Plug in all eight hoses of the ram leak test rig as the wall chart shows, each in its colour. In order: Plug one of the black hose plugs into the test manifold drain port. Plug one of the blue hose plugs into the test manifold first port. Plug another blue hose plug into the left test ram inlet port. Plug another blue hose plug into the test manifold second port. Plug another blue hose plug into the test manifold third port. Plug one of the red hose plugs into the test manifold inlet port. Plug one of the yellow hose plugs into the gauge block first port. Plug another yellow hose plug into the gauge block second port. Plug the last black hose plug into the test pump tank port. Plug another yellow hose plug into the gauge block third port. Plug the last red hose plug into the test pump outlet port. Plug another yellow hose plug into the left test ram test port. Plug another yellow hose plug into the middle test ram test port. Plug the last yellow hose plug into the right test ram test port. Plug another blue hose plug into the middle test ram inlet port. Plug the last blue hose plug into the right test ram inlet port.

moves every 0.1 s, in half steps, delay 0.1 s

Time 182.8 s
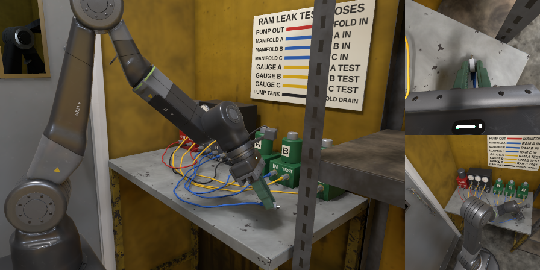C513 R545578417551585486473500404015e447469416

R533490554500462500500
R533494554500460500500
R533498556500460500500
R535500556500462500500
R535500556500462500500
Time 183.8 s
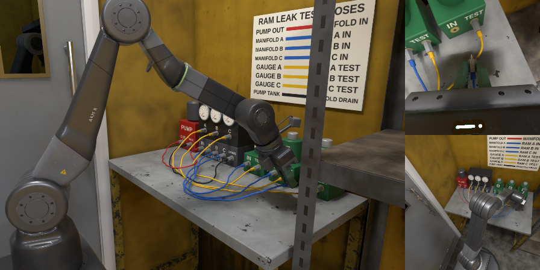C513 R564578446547585523543500410015e462476422

R526516529500466498500
R521518522500472500500
R514512512500482500500
R509506507500492500500
R502502504
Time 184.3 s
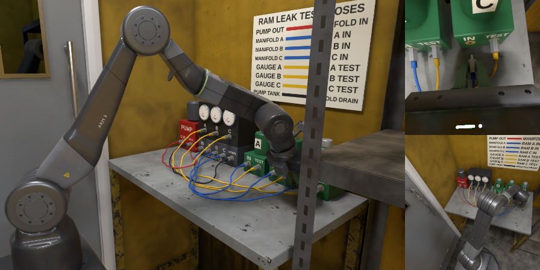C513 R571583452541585533563500423015e469481423

R500500502
hold
hold
R505498505
R512498513498500502500
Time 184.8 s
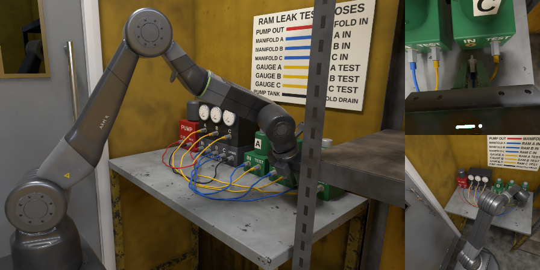C513 R571583453541585533564500423015e470481424

R514498516
R514500514500500500500
R514498512
R514498514
R516498514
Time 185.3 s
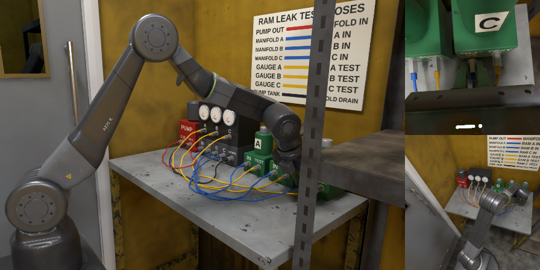C513 R575583456539586533564500423015e473484426

R516498514
R516498512
R509498509
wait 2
R502498502
R496498497
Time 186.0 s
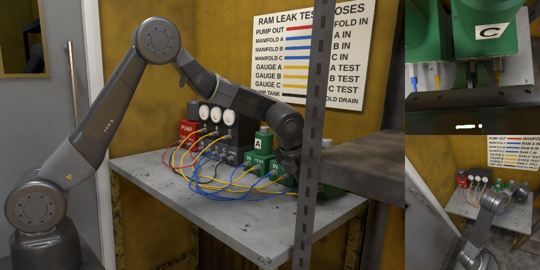C513 R576583457539586532564501423015e474485427

R494498497
hold
hold
R496498500500500500514
R498498502500500500510
hold
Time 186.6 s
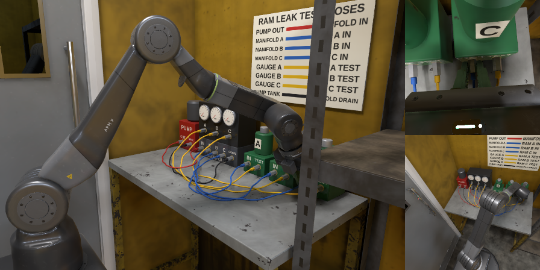C513 R576583457540585533564500423015e474485426

hold
R500498500
hold
hold
hold
R494490497
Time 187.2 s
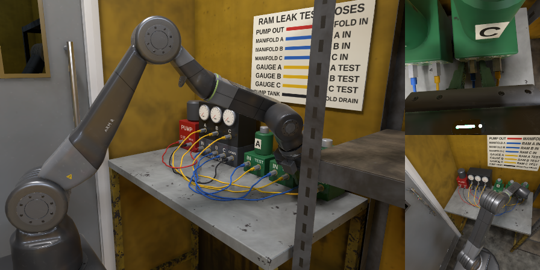C513 R577583458540586533564500423025e474485426

R487482494
R476464489
R466450484
R453432480
R441422479500500500512
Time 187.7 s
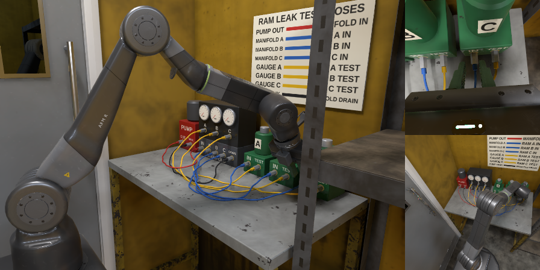C513 R571575455540585533564500423025e468480424

R431416478
R425418479500500500532
R421422477
R419426478498498502529
R423432477
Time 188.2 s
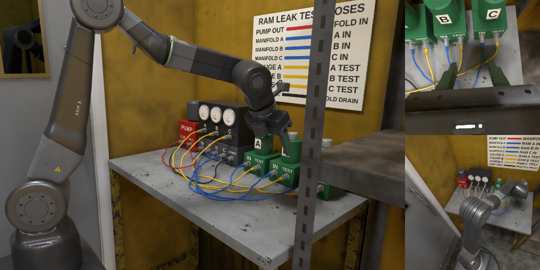C513 R552554449540585533564500423067e446469416

R429440480500500500505
R448456484
R467472490
R485488496
hold
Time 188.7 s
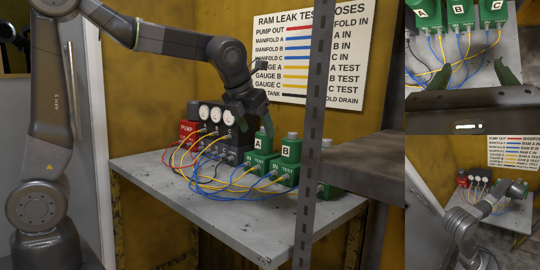C513 R538541445540585533564500423080e427463410

hold
hold
hold
hold
hold
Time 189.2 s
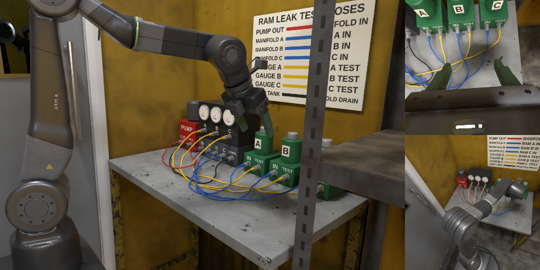C513 R538541445540585533564500423080e427463410

hold
hold
hold
hold
hold
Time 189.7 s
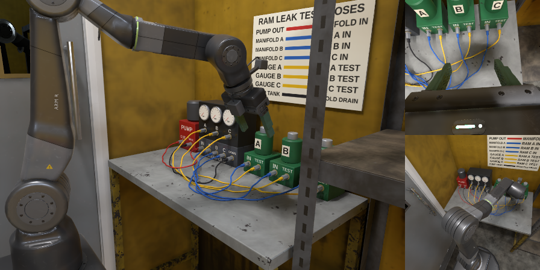C513 R538541445540585533564500423080e427463410

done
